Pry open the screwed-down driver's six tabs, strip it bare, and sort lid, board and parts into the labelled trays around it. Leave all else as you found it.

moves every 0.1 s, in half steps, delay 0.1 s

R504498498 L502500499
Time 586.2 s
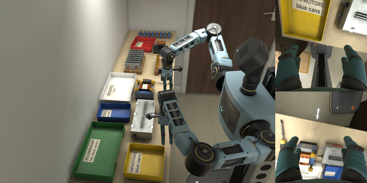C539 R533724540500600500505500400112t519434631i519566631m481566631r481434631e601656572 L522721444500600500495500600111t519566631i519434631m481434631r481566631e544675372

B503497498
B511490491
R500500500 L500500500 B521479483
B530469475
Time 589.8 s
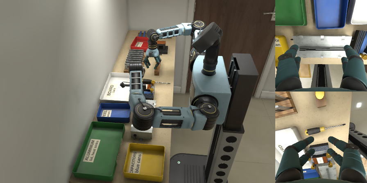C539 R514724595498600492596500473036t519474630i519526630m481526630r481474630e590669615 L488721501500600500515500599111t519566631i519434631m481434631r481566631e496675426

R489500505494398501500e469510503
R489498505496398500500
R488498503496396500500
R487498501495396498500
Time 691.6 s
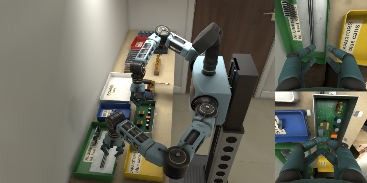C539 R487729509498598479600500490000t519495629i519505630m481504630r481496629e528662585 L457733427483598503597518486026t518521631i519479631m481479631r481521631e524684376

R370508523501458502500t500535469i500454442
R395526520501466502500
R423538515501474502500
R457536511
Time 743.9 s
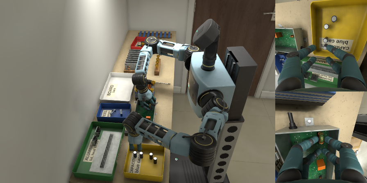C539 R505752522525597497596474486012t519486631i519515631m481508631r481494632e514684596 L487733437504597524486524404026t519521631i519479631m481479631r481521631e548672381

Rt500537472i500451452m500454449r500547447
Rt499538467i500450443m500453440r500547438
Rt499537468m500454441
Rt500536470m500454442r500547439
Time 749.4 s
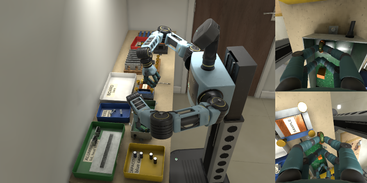C539 R513723543525596490590474464004t519491629i519512630m481505630r481496630e534676616 L499752479526597497405526515004t519510629i519490631m481495629r481503629e514676414

R517498470501486502500e478486481 L501486497
R534498440501470502500e455478459 L501474497t500464472i500550439
R550498413500456500500 L501464497
R561498393500444500500 L502440499e507470497
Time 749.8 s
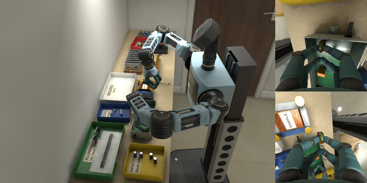C539 R515723538525597493593474472004t519491629i519512630m481505630r481496630e531674613 L499750479526597496405526514004t519510629i519490631m481495629r481503629e515675414

R565500388500442500500 L502412499e512454497
R558500405499450498500 L502390499e515448495
R544500429497464499500 L502378499
R527498459497478499500 L503390501
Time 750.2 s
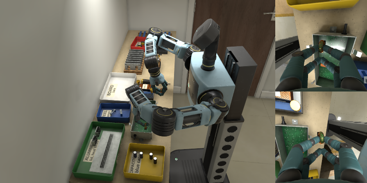C539 R524723522526597501597474499004t519491629i519512630m481505630r481496630e519670599 L498737479526597497404526514004t519510629i519490631m481495629r481503629e516669413

R515498480 L503412501
L503446501
hold
L502488499
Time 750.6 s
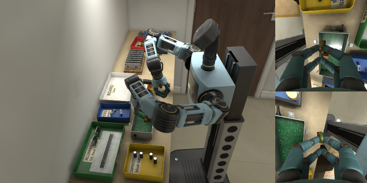C539 R526723518526597502596474506004t519491629i519512630m481505630r481496630e515670593 L499724479526597497404526514004t519510629i519490631m481495629r481503629e518663412

hold
hold
hold
Rt499535474i500451439
hold
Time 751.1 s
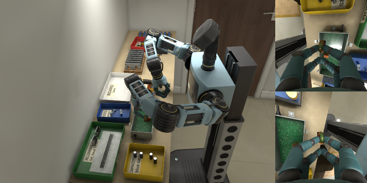C539 R526723518526597501596474506004t519491629i519512630m481505630r481496630e515670594 L499723479526597497405526514004t519510629i519490631m481495629r481503629e519663412

L503500501t499464473i500550438
L503502501
hold
hold
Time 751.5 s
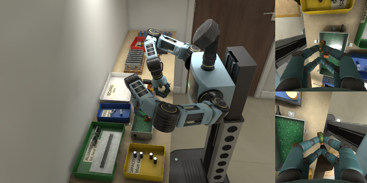C539 R526723518526597501596474506004t518490629i519511630m481505630r481496630e515670594 L499723479526597497405526514004t518510629i519490631m481495629r481503629e519663412

hold
hold
B500497499
B499490495
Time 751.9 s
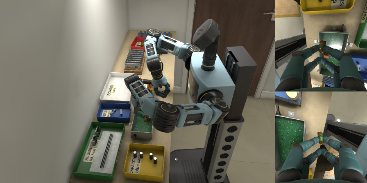C539 R526723518526597501596474506004t518490630i519511629m481505630r481496630e515670594 L499723479526597497405526514004t518510629i519490631m481495629r481503629e518663412

B499479490
Rt501536472i500452441 B498467485
B497457481
B497449477
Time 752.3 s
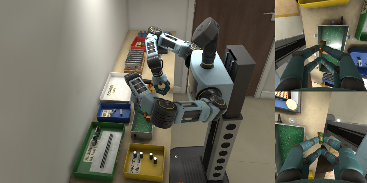C539 R527723527526597501596474504004t519490630i519510629m481505630r481496630e518670604 L498723488526597496405526517004t518510629i519490631m481495629r481503629e516663423

B496443474
B496438472
B495435471
Lt501465474i500550437 B495434470
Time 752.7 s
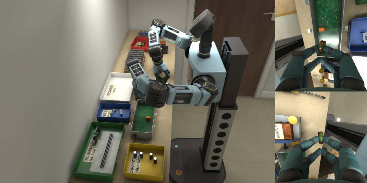C539 R530723556526597499596474497004t520490630i519510629m481505630r481496630e527670632 L499723520526597494407526524004t518510629i519490631m481495629r481503629e512663452

B495435470
B495438472
B496443474
B497450477
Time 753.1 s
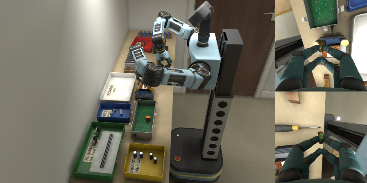C539 R537723590526597496596474488004t520490630i519510629m481505630r481496630e540670665 L503723556525596491409526532004t519510629i519490631m481495629r481503629e510663487

B498458481
B498468486
B498479491
B499490495
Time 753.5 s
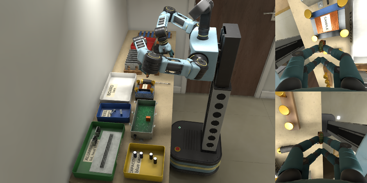C539 R543723612525597495595474483004t520490630i519510629m481505630r481496630e550670687 L507723580524596490411526537004t519510629i519490631m481495629r481503629e510663510

B501494497
B503488494
B506476488
B508464483
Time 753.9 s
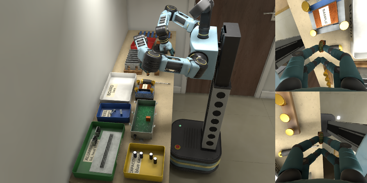C539 R544723615525597495595474481004t520490630i519510629m481505630r481496630e553670692 L507723584524597491412526539004t519510629i519490631m481495629r481503629e510663516

B509454478
B510446474
B512441471
Li500549436 B513437469
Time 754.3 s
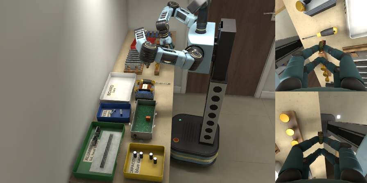C539 R547723639525597493593474475004t520490630i519510629m481505630r481496630e561670714 L508723610524596488414526544004t519510629i519490631m481495629r481503629e506663541

B513435468
B512434468
B512436469
Rt498537471i500452442 B512440470
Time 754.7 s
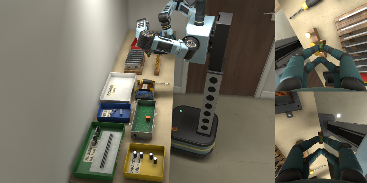C539 R554723671524597491591474467004t520490630i519510629m481505630r481496630e574670745 L513723647522596486419526552004t519511629i519490631m481495629r481503629e504663578

B511446473
B509453477
B508462481
B506472486
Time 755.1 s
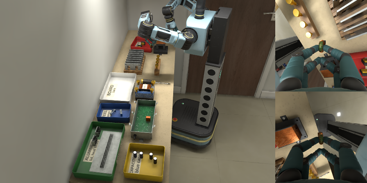C539 R563723700523597489588474460004t517490630i519510629m481505630r481496630e589670771 L520723678521596484423526558004t519511629i519490631m481495629r481503629e505663610

Rt502537471 B503484492
hold
hold
hold
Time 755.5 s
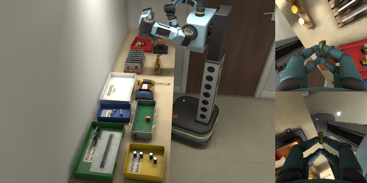C539 R567723709523597488587474457004t519490630i519510629m481505630r481496630e594669779 L523723689521596484425526560004t519511629i519490631m481495629r481503629e506663621

hold
hold
hold
Lt499465475i500549435
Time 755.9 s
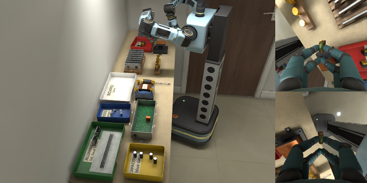C539 R566723708523597488587474457004t520490630i519510629m481505630r481496630e594670779 L522723688521597484425526560004t519511629i519490631m481495629r481503629e506663621

hold
hold
hold
hold
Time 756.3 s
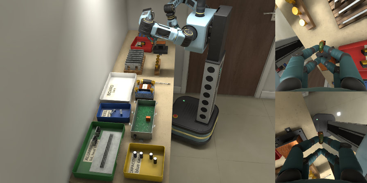C539 R566723708523597488587474457004t520490630i519510629m481505630r481496630e594670779 L522723688521597484425526560004t518511629i519490630m481495629r481503629e506663621

L497498512501496502500
L489498529504490505500
L476498562507478510500
L461500593510468517500
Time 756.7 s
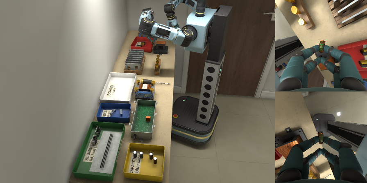C539 R566723708523597488587474457004t520490630i519510629m481505630r481496630e594670779 L522723689520597485424525559004t518511629i519491630m481495629r481503629e506663622

L449500625513458523500
L444506640513452527500
L448528632512454525500
L457552608510462522500t501463474i500548437
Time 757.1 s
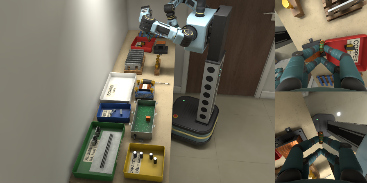C539 R566723708523597488587474457004t520490630i519510629m481505630r481496630e594670779 L515723706513599493412515544004t518511629i519491630m481495629r481503629e509663634

L472568572508474516500
L483570541
L492552517
Lt499462472i500548439
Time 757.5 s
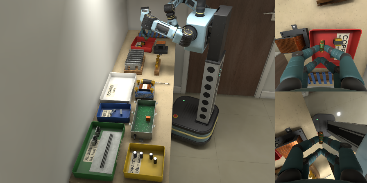C539 R566723708523597488587474457004t520490630i519510629m481505630r481496630e594670779 L509732721505600498405505529004t519512630i519492629m481495629r481503629e512667646

hold
hold
hold
Rt498537471i500452443
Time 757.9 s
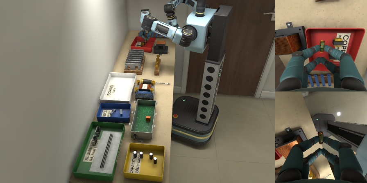C539 R566723708523597488587474457004t520490630i519510629m481505630r481496630e594670779 L509736721504600499404504528004t518512630i519492629m481495629r481503629e512668647

hold
hold
L501498497
hold
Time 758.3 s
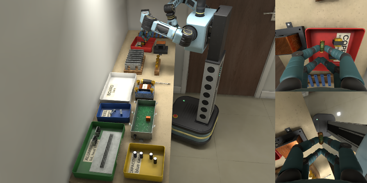C539 R566723708523597488587474457004t518490630i519510629m481505630r481496630e594670779 L509736722504600499404504528004t518512630i519492629m481495629r481503629e512668647

hold
L499508498500498500500
L497520499
L497548499500496500500t501462471i500547440
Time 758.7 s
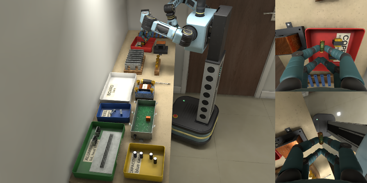C539 R566723708523597488587474457004t517490630i519510629m481505630r481496630e594670779 L508737721504600499404504528004t518512630i519492629m481495629r481503629e512669646

L497570499
L499580498
L501574497
L501556497
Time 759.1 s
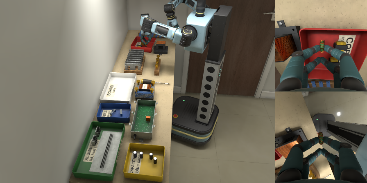C539 R566723708523597488587474457004t517490630i519510629m481505630r481496630e594670779 L508747722504600499404504527004t519512630i519492629m481495629r481503629e511673648

L501538497t500469480i500543459m500541461r500460460
L501520497t500488495i500519490m500517490r500483490
Rt502537471 Lt500501500i500499500m500499500r500501500
Lt500503500i500497500m500497500r500503500
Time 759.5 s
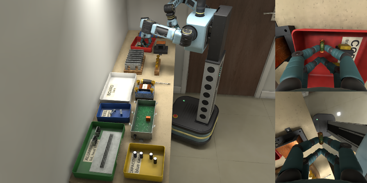C539 R566723708523597488587474457004t517490630i519510629m481505630r481496630e594670779 L508753722504600499404504527006t519514630i519491630m481494630r481504630e511677649

Lt500504500i500495500m500496500r500505500
Lt500506500i500493500m500491500r500511500
Li500493501m500491501r500511501
Lt500501500m500492501
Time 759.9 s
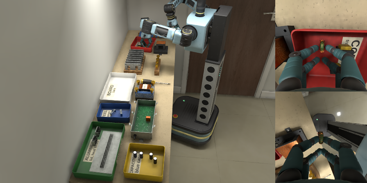C539 R566723708523597488587474457004t520490630i519510629m481505630r481496630e594670779 L508753722504600499404504527018t519519631i519485630m481487630r481512630e511677649

Lr500505501
hold
Rt498537471i500452444
hold
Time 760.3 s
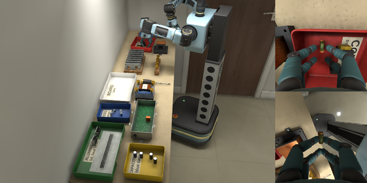C539 R566723708523597488587474457004t520490630i519510629m481505630r481496630e594670779 L508753722504600499404504527021t519519631i519482631m481482631r481518631e511677649

hold
L502482499
R499498498 L502460499
R488498497501508502500 L501426497
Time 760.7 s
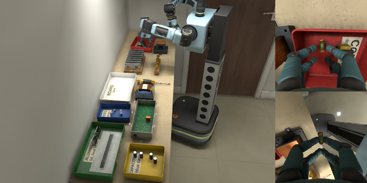C539 R566723708523597488587474457004t518490630i519510629m481505630r481496630e594670779 L508752722504600499404504527021t519519631i519482631m481482631r481519631e511677649

R472498496502518504500 L500400496
R441500496504538505500 L500392491e506446489
R409500498506558508500 L498400481
R376500509509582509500t501537470 L492428458
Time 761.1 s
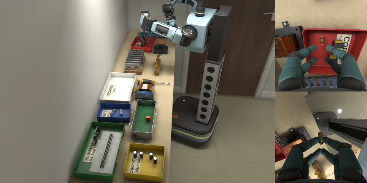C539 R561723708520597487581476447004t518490630i519510629m481505630r481496630e593669778 L508738721503600499404504527021t519519631i519482631m481482631r481519631e511670647

R352498522512602512500 L483456431
R339498543517616512500 L472480396
R338498564518622511500 L465492366
R351498582519620509500 L459496345
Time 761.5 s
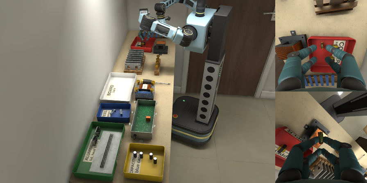C539 R538723712508599486544484412004t519490630i519510629m481505630r481496630e588667774 L505731711503600499404503527021t519519631i519482631m481482631r481519631e509665638

R367498594520612504500 L457498330
R395500592517594503500 L455500327
R422508580514574502500 L457500330e513512346
R452532558510550502500 L463500348e522512366
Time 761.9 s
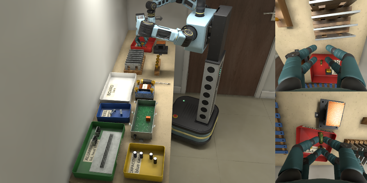C539 R518723726501600493490493401004t519490630i519510629m481505630r481496630e584666770 L497731685503600500404503526021t519519631i519482631m481482631r481519631e506664613

R475556536 L470500368
R489570518503514501500 L479500402
R498568510 L484500432
R502550504 L491502462
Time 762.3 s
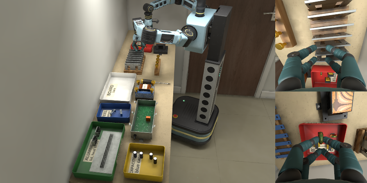C539 R513731732500600496473496404004t519490630i519510629m481505630r481496630e581668769 L492731666503600500404503527021t519519631i519482631m481482631r481519631e510666594

hold
L501500493
R503502501501500502500
hold
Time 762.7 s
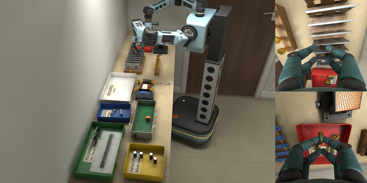C539 R513736732499600496473496404004t519490630i519510629m481505630r481496630e581671769 L491731663504600499404504527021t519519631i519482631m481482631r481519631e511667590

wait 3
L503498501
hold
hold
R502508499 L503498501
R500522500e493504494
R500548500
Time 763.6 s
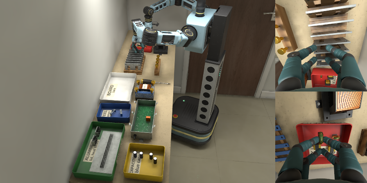C539 R513736732499600496473496404004t519490630i519510629m481505630r481496630e581671769 L491731662504600499404504527021t519519631i519482631m481482631r481519631e511667590

R500570500
R501578502
R503572501
R503556501
